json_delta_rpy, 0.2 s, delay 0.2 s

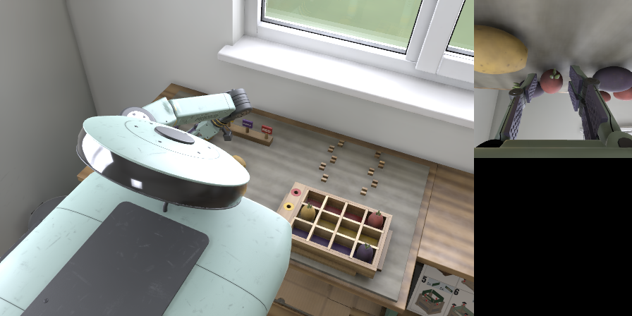R 671 331 42, -15 68 -72, -97 -22 0, 50. Base. Camera -219 -288 1014, 64 31 -70, 44 -90 0

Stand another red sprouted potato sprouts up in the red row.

{"arm": {"grip": 0.21}}
